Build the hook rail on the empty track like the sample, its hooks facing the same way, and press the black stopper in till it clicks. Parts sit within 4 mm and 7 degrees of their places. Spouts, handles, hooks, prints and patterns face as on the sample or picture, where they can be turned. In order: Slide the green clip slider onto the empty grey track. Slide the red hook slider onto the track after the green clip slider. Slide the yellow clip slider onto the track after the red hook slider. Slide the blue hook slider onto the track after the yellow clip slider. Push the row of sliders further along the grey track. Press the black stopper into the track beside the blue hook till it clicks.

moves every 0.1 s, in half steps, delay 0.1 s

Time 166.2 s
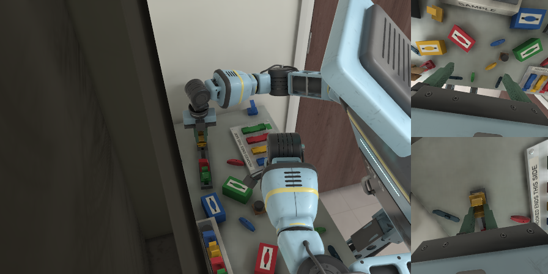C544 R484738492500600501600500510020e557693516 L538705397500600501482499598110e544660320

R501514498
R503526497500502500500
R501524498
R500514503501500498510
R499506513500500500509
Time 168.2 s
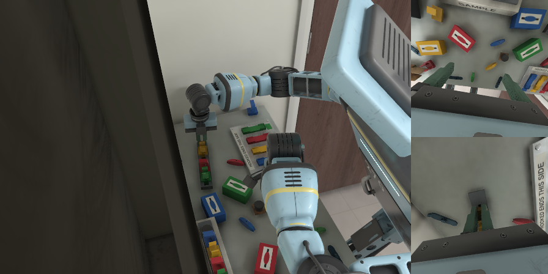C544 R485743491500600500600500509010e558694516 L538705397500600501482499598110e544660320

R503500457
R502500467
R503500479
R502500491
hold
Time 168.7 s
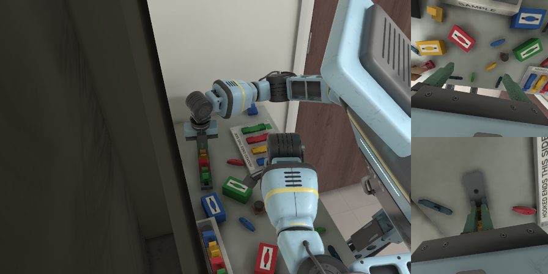C544 R485743481500600500600500509010e556696513 L538705397500600501482499598110e544660320

hold
R499484504
R499462507
R501434508
R508420512500500500504e496460520
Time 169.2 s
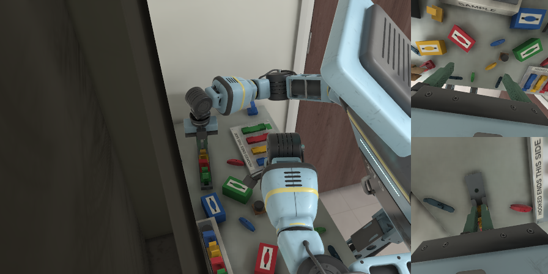C544 R485737482500600500600500509010e555695513 L538705397500600501482499598110e544660320

R535442542503498500500e527452545
R563476574508498499509e564450567
R577494591510498501500
R579500592507498501508
R574500586507498501500
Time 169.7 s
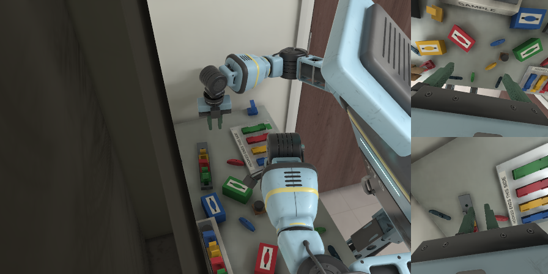C544 R500727499499600505599500510029e567682527 L538705397500600501482499598110e544660320

R569498579508498499508
R568498580508498499500e564344521
R571498586508498499509
R574498591509498502500
R576500590509498502508
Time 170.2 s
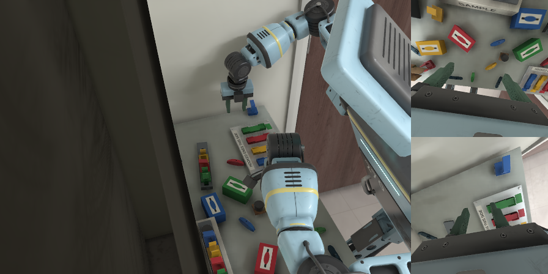C544 R519727522498599513599500513048e586645536 L538705397500600501482499598110e544660320

R568504583507498501500
R557510568507498501509
R539520547
R517526523503500500500
R505524507
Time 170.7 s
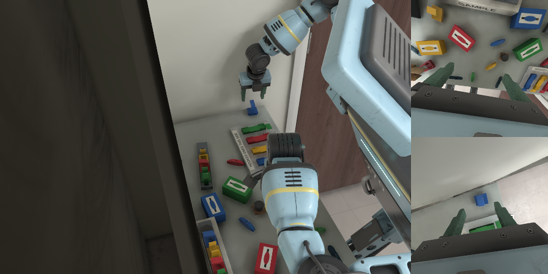C544 R535730540497598519599501514065e597627532 L538705397500600501482499598110e544660320

R502514501
hold
hold
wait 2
R500516500500500500486
R502532501500500500473
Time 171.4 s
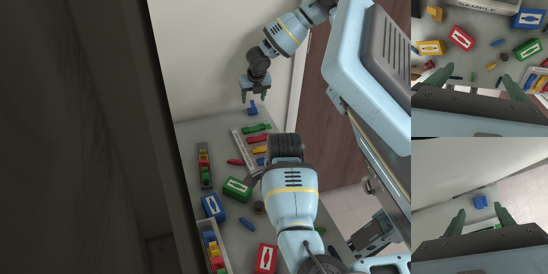C544 R535732540497598519599500514065e596628533 L538705397500600501482499598110e544660320

R500538503500498500500
R499538502500498500470
R500532500
R500524500
R500512500500500500460
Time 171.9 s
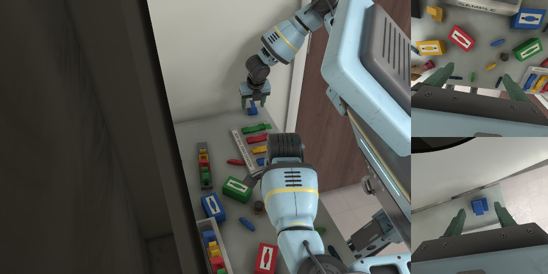C544 R535742541497598519599500515063e592634534 L538705397500600501482499598110e544660320

R500502500500500500462
hold
hold
hold
R500480500
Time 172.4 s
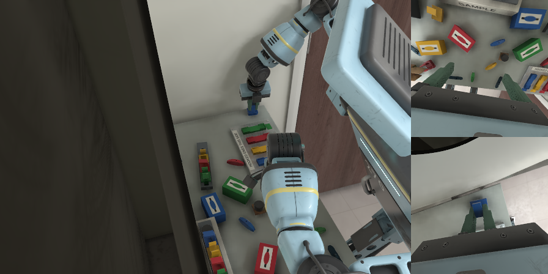C544 R535743541497598519599500515016e592635535 L538705397500600501482499598110e544660320

R501456498
R497428495
R488410489500494500500
R462426467500468500500
R437456445501442498500
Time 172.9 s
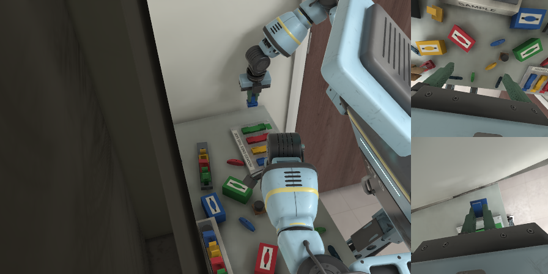C544 R534729539496598520599501517016e596626532 L538705397500600501482499598110e544660320

R419480429501428498500
R411494422500424500500
R409500418500422500500e454590519
R411500417500422500500e451614516
R415500424499426502500e447634506
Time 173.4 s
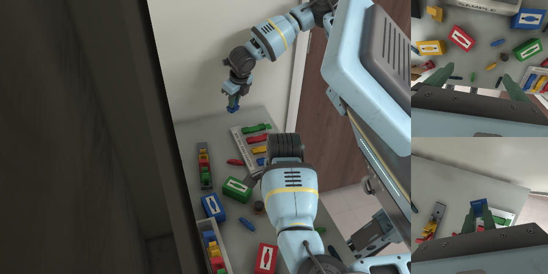C544 R512722520486598514568499574016e588640535 L538705397500600501482499598110e544660320

R421500429499430502500e444648491
R421506429500430503500e437648472
R426516427502428501500e426624454
R439532442502444501500
R463562463502470501500
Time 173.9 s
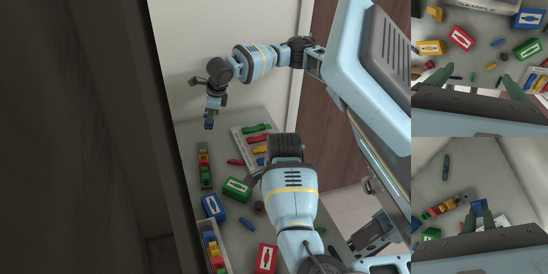C544 R490724500481598501505500600016e571677530 L538705397500600501482499598110e544660320

R482564484
R495552496500498500500
R500530500
hold
hold
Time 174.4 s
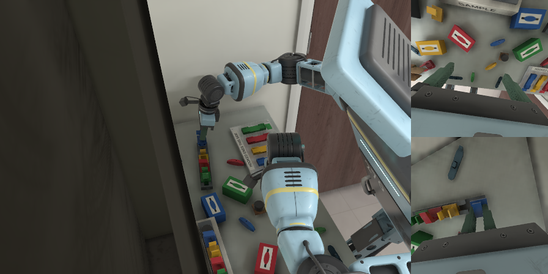C544 R485737495481598499492500600016e567686525 L538705397500600501482499598110e544660320

R502500501
hold
R500500500
hold
R498510496500498503500
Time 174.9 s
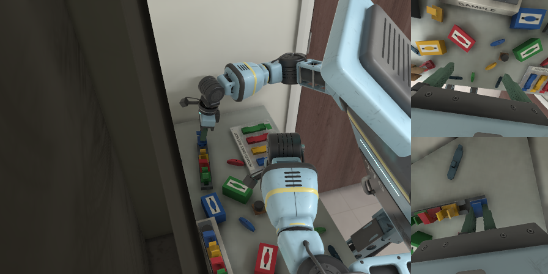C544 R485738495481598499492500600016e567686526 L538705397500600501482499598110e544660320

R499524492
R499526492500500503500
R500518497499500502510
R500508500500500500504
R501508498
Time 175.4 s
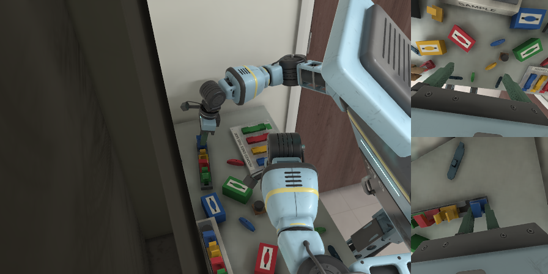C544 R485742494479598498491500600026e567688525 L538705397500600501482499598110e544660320

R499498492
R503498479
R504498471
R502500467
R502500467
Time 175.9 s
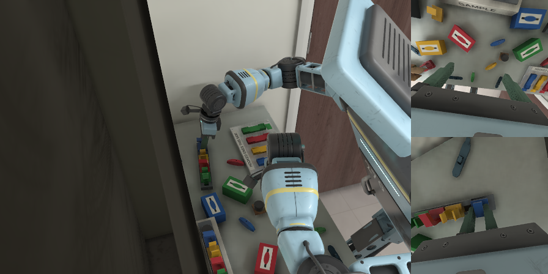C544 R485742489479598499491499600020e566689524 L538705397500600501482499598110e544660320

R503500466
R504500469
R504500474
R503500479
R501500487
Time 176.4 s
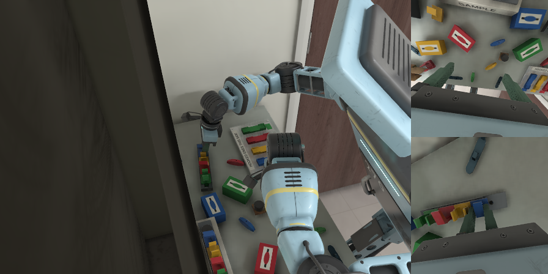C544 R486742481479598499491499600020e564692521 L538705397500600501482499598110e544660320

R500500494
hold
hold
R498500496
R499500492
R499500489
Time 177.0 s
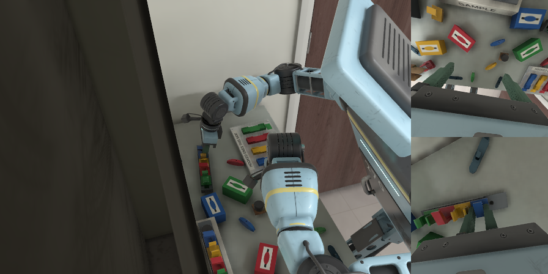C544 R486742479479598499491499600020e563693520 L538705397500600501482499598110e544660320

R501500490
R501500490
R501500493
hold
hold
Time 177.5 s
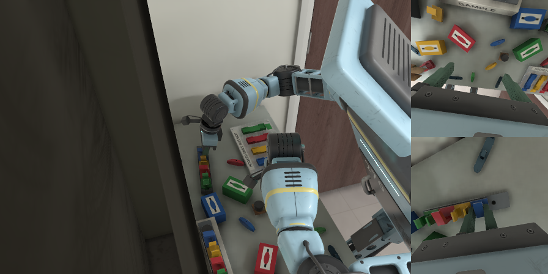C544 R486742477479598499491499600020e562694519 L538705397500600501482499598110e544660320

R498502499
R498504496
R499504492
R501504487
R501502487
R501502493
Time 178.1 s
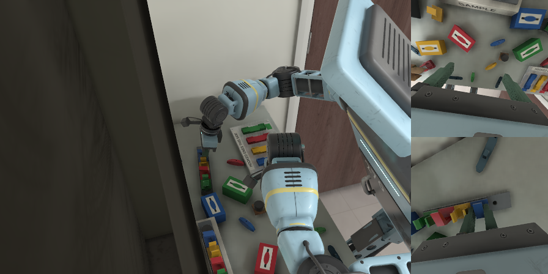C544 R486743475479598499491499600020e562695518 L538705397500600501482499598110e544660320

hold
hold
R500486503 L502492486
R500466503 L505484467
R502438501 L508474446
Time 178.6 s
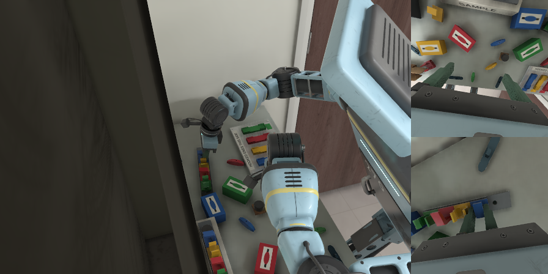C544 R486742474479598498491500600020e561695518 L538705396500600501482499598110e544660319

R508424494498502499504 L511464427
R532438467498510496500 L514456411e528452413
R559468435499520492507 L515452404e536450410
R574490418501526490500e479510479 L514454408e540468418
R578498414499526489507e473494482 L512462420
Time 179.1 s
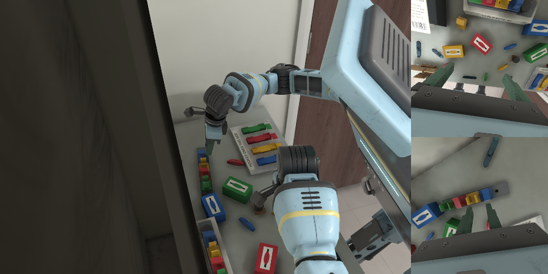C544 R493727467482598499499501600031e558693517 L541694375500600501482499598110e550652299

R579502415499526489500e469486481 L507474443
R579502415498528487507e463484476 L505480464
R581502414498528487500e457480470 L503490484
R579502412496528489507e451476465 L501498496
R576502415495526488500e452480461
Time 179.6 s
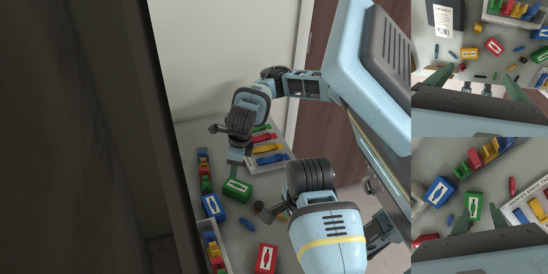C544 R514727444491600502525500597045e549689511 L543687361500600501482499598110e557648286

R571506424495524488507e459494453
R553518443497518492500e475510462
R533534462497512495506e491522474
R516538482e502522489
R505532494e507514498
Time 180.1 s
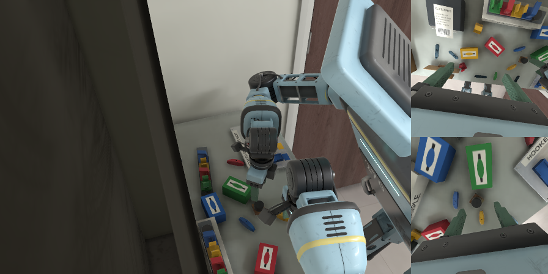C544 R530731426499600500543500590065e540690501 L543688361500600501482499598110e557649287

R500520500
R498508499
hold
hold
hold
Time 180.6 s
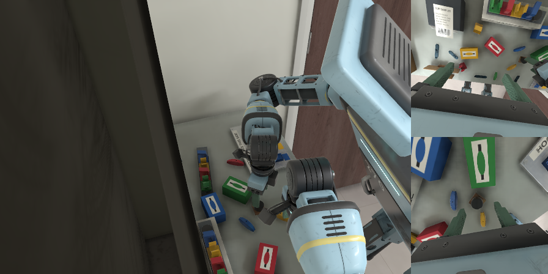C544 R531735425500600500543500590065e541692501 L543688361500600501482499598110e557648287

R497516497500500500492
R497530495500500500483
R497538492
R495536493500500500496
R497532497
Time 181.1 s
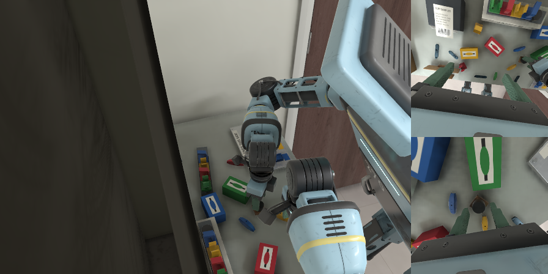C544 R530742424500600500543500590045e542694500 L543688361500600501482499598110e557648287

R498524499
R500514500
R500504500
R500500500
R500498500500500500476
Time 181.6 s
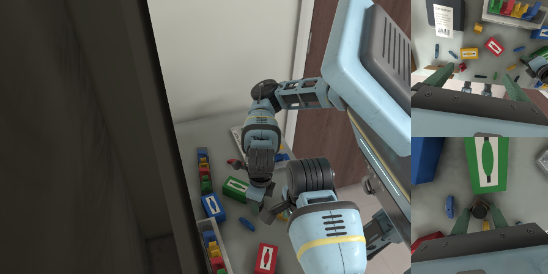C544 R530746424500600500543500590045e543696500 L543688361500600501482499598110e557648287

hold
R500498500
hold
hold
hold
R500482500
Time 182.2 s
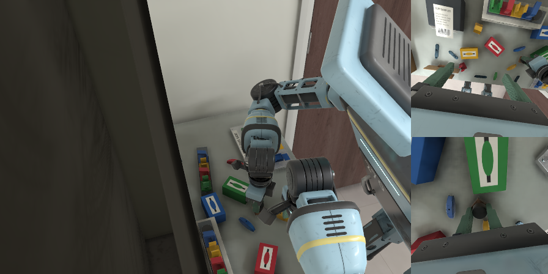C544 R530746424500600500543500590030e543696500 L543688361500600501482499598110e557648287

R500460500
R496432505
R488416516500504500500
R466432548500522500500e502454534
R443458578500540500500e524454558
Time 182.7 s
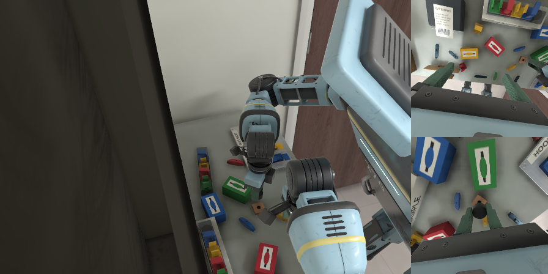C544 R528730426500600500546501589030e541691500 L543688361500600501482499598110e557648287

R431482594500548500500
R427494598500548500500
R427500598500546500500
R426500597502546501500
R426500597502546501500
